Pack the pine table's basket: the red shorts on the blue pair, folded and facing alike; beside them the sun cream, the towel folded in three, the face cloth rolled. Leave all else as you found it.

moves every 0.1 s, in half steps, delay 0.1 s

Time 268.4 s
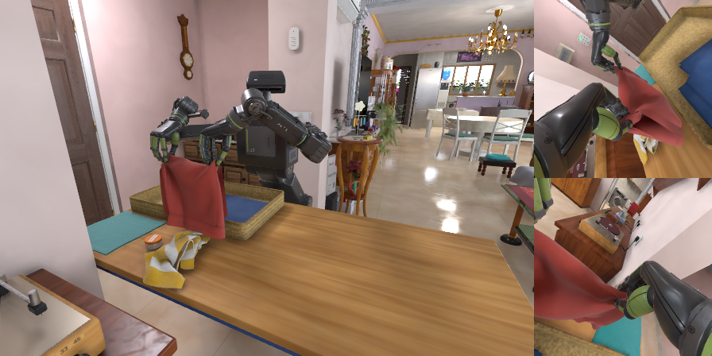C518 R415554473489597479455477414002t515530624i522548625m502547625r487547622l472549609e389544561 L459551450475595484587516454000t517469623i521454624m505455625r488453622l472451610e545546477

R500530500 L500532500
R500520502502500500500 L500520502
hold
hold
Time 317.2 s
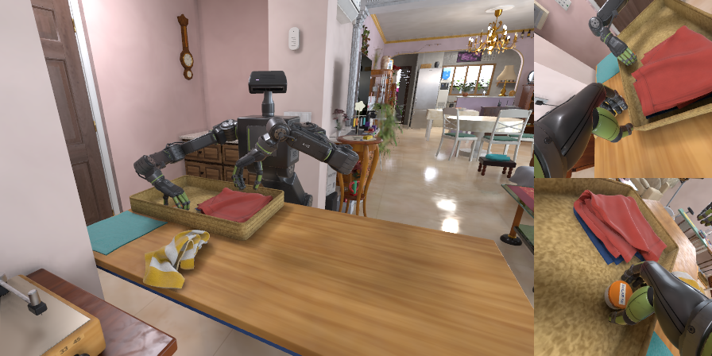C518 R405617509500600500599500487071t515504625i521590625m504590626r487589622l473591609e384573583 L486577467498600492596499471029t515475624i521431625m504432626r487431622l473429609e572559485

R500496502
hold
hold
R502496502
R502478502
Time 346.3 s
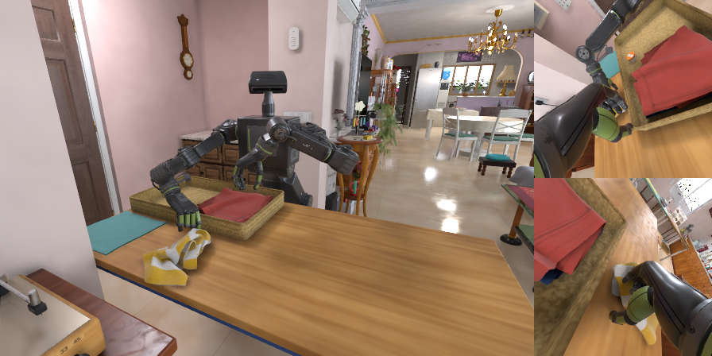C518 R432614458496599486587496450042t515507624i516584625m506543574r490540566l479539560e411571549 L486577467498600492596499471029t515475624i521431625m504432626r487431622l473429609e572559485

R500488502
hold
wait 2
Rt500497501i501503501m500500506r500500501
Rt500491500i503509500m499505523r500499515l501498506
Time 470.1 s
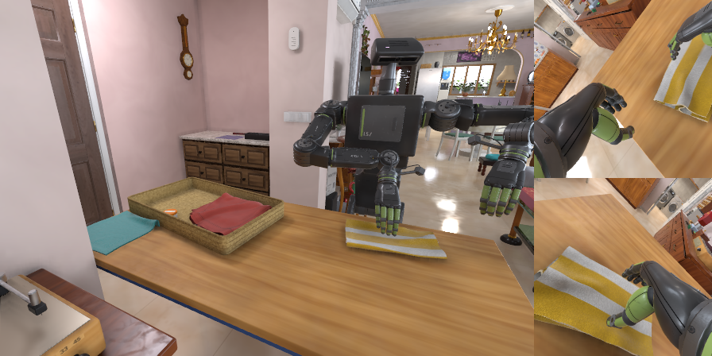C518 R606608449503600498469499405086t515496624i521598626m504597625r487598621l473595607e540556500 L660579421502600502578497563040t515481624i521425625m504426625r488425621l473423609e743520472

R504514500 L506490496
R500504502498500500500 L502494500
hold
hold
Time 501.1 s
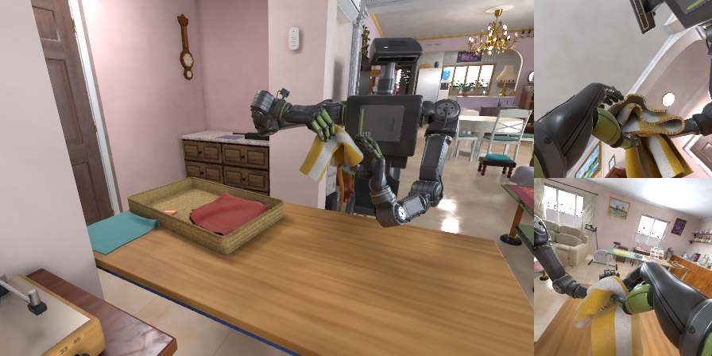C518 R549531454564577505563452439008t526535624i519561627m504556626r487549622l472550609e504531534 L567545452417456535449585487081t515500624i521406625m504402625r488402622l472408608e649590477

Lt500494500i500505500m500505500r500505500
Lt500495500m500505500r500505500l500506500
Lt500495500i500505500m500505500r500505500l500505500
Lt500495500i500505500m500505500r500505500l500505500
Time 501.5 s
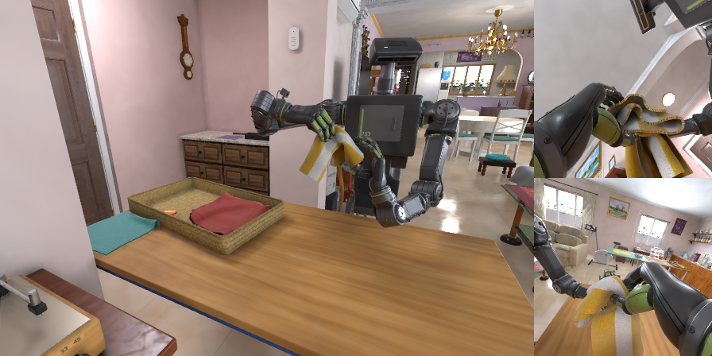C518 R549531454564577505563452439008t526535624i519561627m504556626r487549622l472550609e504531534 L567545452417456535449585487069t515493624i521412625m504408625r488408621l472416609e649590477

Li500505500m500505500r500505500l500506500
Lt500496500i500505500m500505500r500505500l500506500
Lt500496500i500505500m500505500r500505500l500506500
Lt500496500i500505500m500505500r500505500l500506500
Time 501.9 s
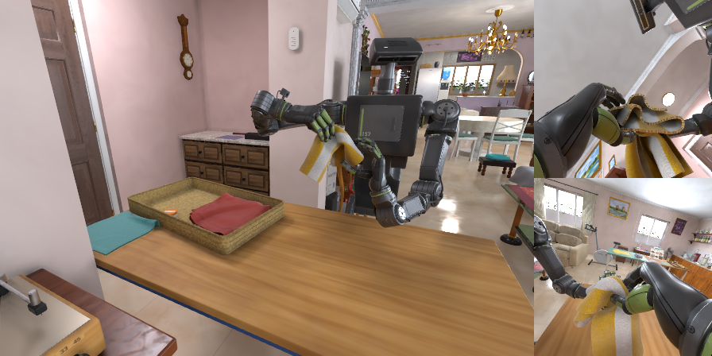C518 R549531454564577505563452439008t526535624i519561627m504556626r487549622l472550609e504531534 L567545452417456535449585487058t515488624i521417625m504414625r488414621l472423609e649590477

Lt500496500i500505500m500505500r500505500l500505500
Lt500496500i500505500m500505500r500505500l500505500
Lt500496500i500505500m500505500r500505500l500505500
Lt500496500i500505500m500505500r500505500l500505500
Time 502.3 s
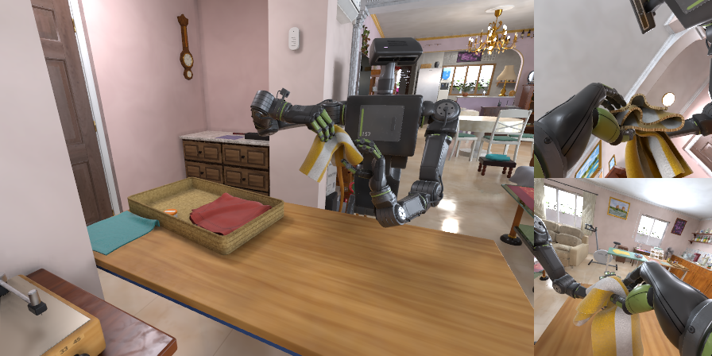C518 R549531454564577505563452439008t525535624i519561627m504556626r487549622l472550609e504531534 L567545452417456535449585487047t515484624i521424625m504420625r488420621l472430609e649590477

Lt500496500i500505500m500505500r500505500l500505500
Lt500496500i501505500m500505500r500505500l500505500
Lt500496500i501505500m500505500r500505500l500505500
Lt500496500i500505500m500505500r500505500l500505500
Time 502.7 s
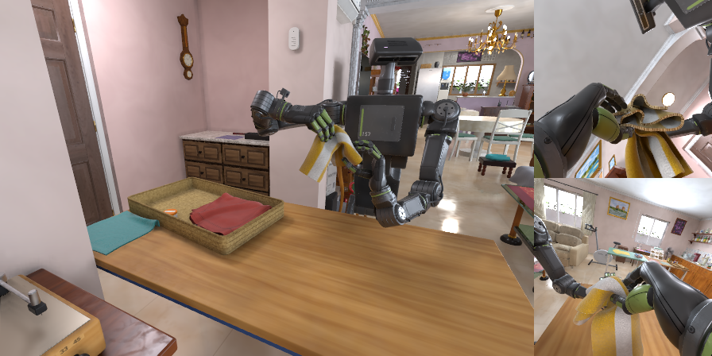C518 R549531454564577505563452439008t525535624i519561627m504556626r487549622l472550609e504531534 L567545452417456535449585487036t515479624i521430625m504426625r488426622l472436609e649590477

Lt500496500i500505500m500505500r500505500l500505500
Lt500496500i500505500m500505500r500505500l500505500
Lt500495500i500506500m500505500r500505500l500505500
Lt500495500i500506500m500505500r500505500l501505500
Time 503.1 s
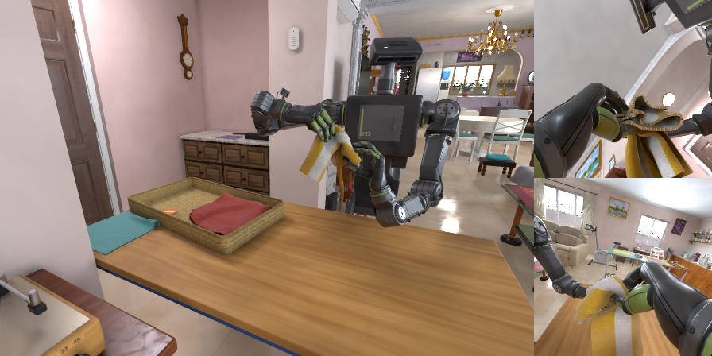C518 R549531454564577505563452439008t525535624i519561627m504556626r487549622l472550609e504531534 L567545452417456535449585487025t515474624i521436626m504433625r488433622l472443609e649590477

Lt500495500i500506500m500505500r500505500l501505500
Lt500495500i500506500m500505500r500505500l500505500
Lt500495500i500506500m500505500r500505500l500504500
Lt500495500i500507500m500505500r500505500
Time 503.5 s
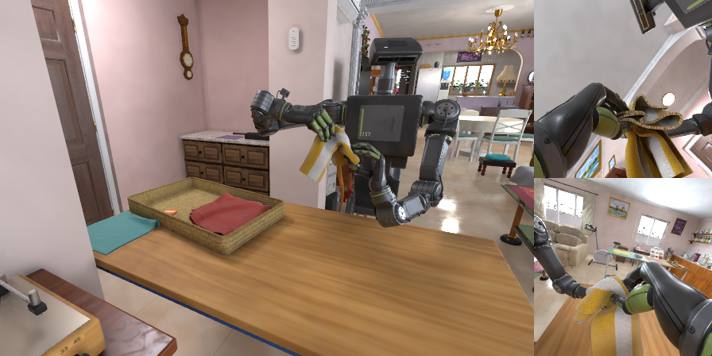C518 R549531454564577505563452439008t525535624i519561627m504556626r487549622l472550609e504531534 L567545452417456535449585487014t515469624i521442626m504439626r488439622l472449609e649590477

Lt499494500i500508499m500505500r500505500
Lt499493500i500509498m500506500r500505500
Lt499495499m500506499r500505500
Lt500496498i499505498m500507499r500505500
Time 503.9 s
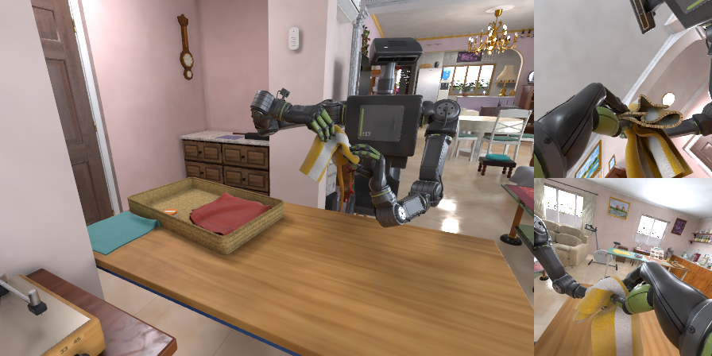C518 R549531454564577505563452439008t525535624i519561627m504556626r487549622l472550609e504531534 L567545452417456535449585487008t515468626i522446627m504444626r488445622l472451609e649590477

Lm500507499r500505500
Lm500507499r500506500
Lt500489498i499506498m500502498
Lt501482495i499509497m500502497
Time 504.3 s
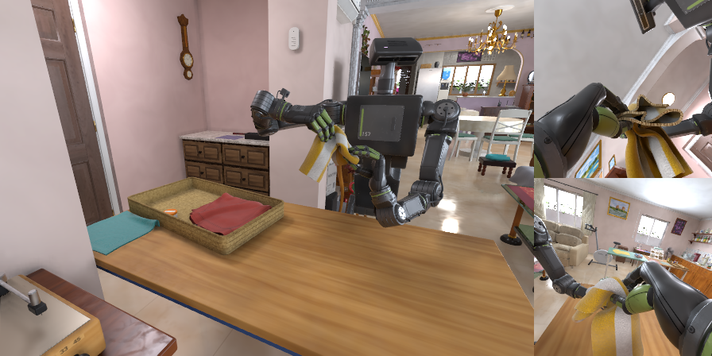C518 R549531454564577505563452439008t525535624i519561627m504556626r487549622l472550609e504531534 L567545452417456535449585487006t515470625i521447626m504449627r488451622l472451609e649590477

Lt501476493i499512496m500504497
Lm500506497
Li498513495
Lt502477492i498513495
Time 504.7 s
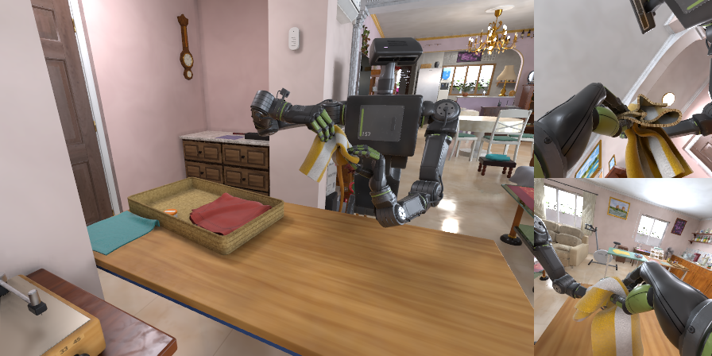C518 R549531454564577505563452439008t525535624i519561627m504556626r487549622l472550609e504531534 L567545452417456535449585487005t515467625i522448626m504448626r488453622l472451609e649590477

hold
Lt502477492
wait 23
R502502502 L504494502502502488500
R498504504500500498500 L504490504504502476500
R498506506 L504490504504502472500
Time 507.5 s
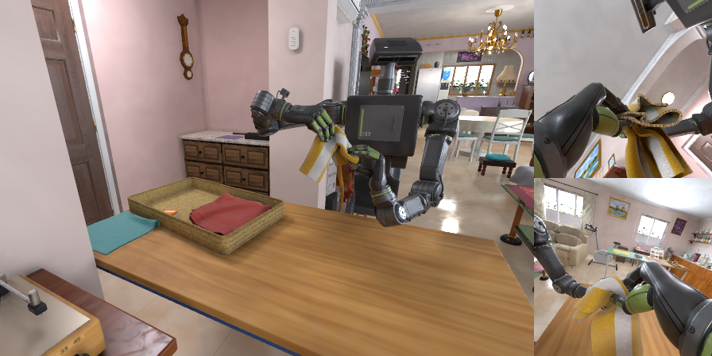C518 R549532454564577505563452439008t526535624i519561627m504556626r487549622l472550609e504532534 L567545452416459535452587488005t515467625i522448626m503448626r488453622l472451609e650591477

R498506506498500498500 L504490504504502470500
R496506504498500496500 L504488502506502470500
R496506504 L502488502506502472500m501506497
R498506504500500498500 L502490502504502472500e542494474
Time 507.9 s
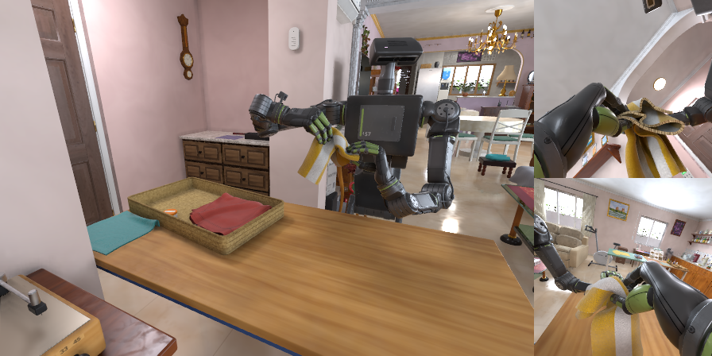C518 R548533454565576505562450439008t526535624i519561627m504556626r487549622l472550609e503533535 L567544452409477536473596492005t515467625i522448626m504448626r488453622l472451609e660592475

R498506504500500498500 L502488502504502472500e544490468
R496506504500500498500 L502488502504502472500
R496506506500500498500 L502488504504502470500e534484472
R496506506500500498500 L502488504504502470500e530484476
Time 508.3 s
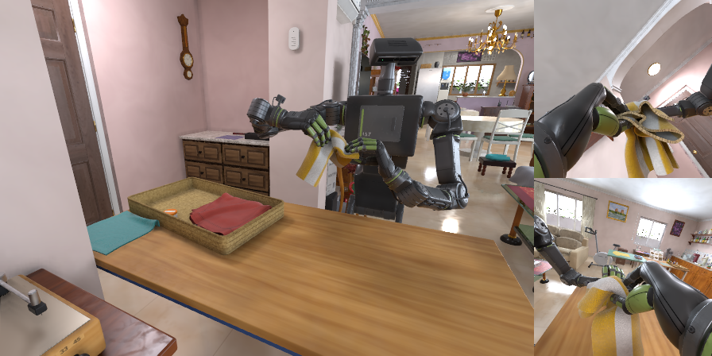C518 R546535455567574505561450439008t526535624i519561627m504556626r487549622l472550609e503535536 L567543453407496537494600495005t515467625i522448626m504448626r488453622l472451609e668591469

R496506506500500496500 L502488502504500472500e530478468
R496506504 L502488502504500472500
R496506504 L500488504504502470500
R498506504500500498500 L500488502504504470500
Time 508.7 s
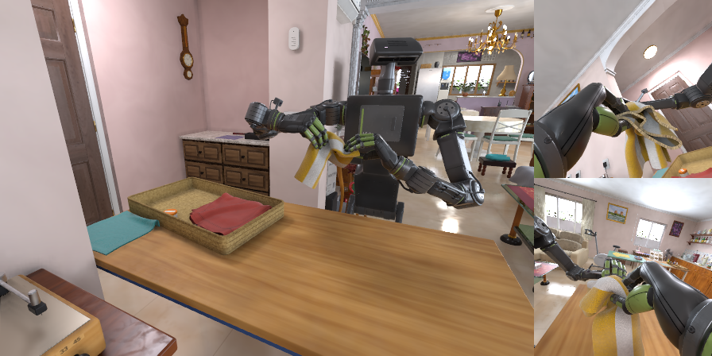C518 R545537456568573506560448439008t525535624i519561627m504556626r487549622l472550609e503536537 L566541453409516538516599498004t515467625i522448626m504448626r488453622l472451609e676585462

R498506506 L500488502506502472500
R498510504 L500488504506494472500
R500512504 L498486508506488472500
R502514504 L498482508506488474500
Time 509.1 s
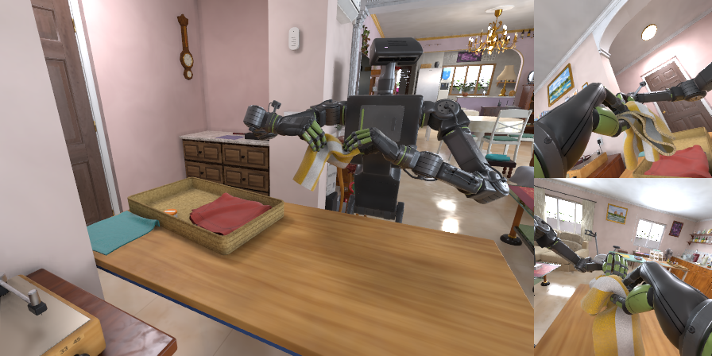C518 R544539457569572506560448439008t525535624i519561627m504556626r487549622l472550609e503537538 L566540454414534539537593502004t514467625i522448626m504448626r488453622l472451609e683574450

R502514504 L498482508504488474500e534382438
R502514504 L496486506504488476500e528366442
R502512502 L498486504504488478500
R502512502 L498486508504488478500
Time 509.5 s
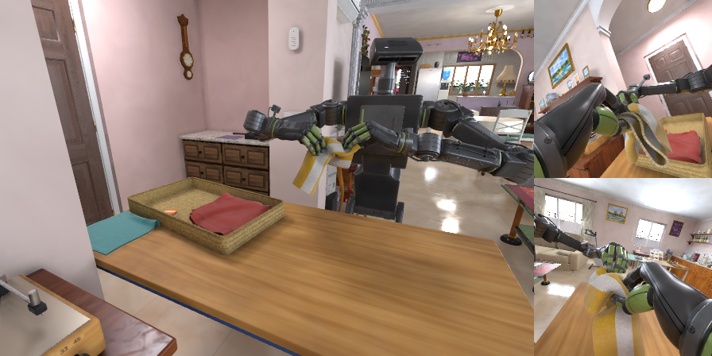C518 R544543457569572506560448439008t525535624i519561627m504556626r487549622l472550609e503539539 L565538455419548533554584510004t514467625i522448626m504448626r488453622l472451609e690550437

R502512504 L498486508504488478500
R500512506 L496486506504488478500
R500512504498502498500 L496486506504488476500
R500514504 L496486506506488474500e466348524
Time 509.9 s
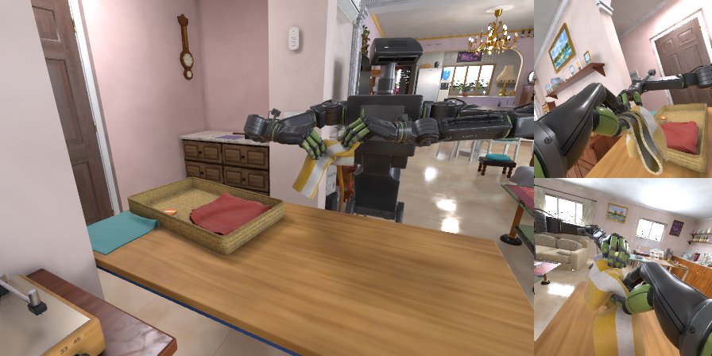C518 R544546457569572506560448439008t525535624i519561627m504556626r487549622l472550609e503540540 L564536456425560528565574518004t514467625i522448626m504448626r488453622l472451609e689518433

R500514504500500500500 L496486506506486472500e462352538
R500512504 L496486504504486474500e462374544
R502506502 L500490502500492484500
L502494502
